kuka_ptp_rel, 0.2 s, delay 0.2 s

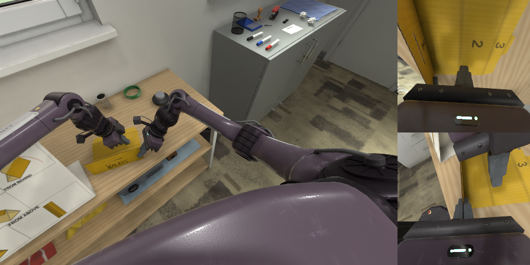R joints 42 9 -42 59 -76 -12 25, 494 83 33, -14 71 -69, 98 0 -20, 1. L joints 72 31 -87 71 -67 -3 36, 572 126 37, 7 -24 -97, 100 0 8, 0. Torso joints 710. Base. Camera 122 -26 649, 51 -21 -83, -37 -93 0

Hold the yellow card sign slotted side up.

R: PTP_REL {A1 5.81, A2 -2.93, A3 -4.90, A4 -11.04, A5 -1.58, A6 7.16, A7 0.18}
R: GRIP(0.0)
L: PTP_REL {A1 1.99, A2 -6.76, A3 -2.53, A4 -10.42, A5 0.73, A6 -1.98, A7 -2.74}
L: GRIP(0.3)
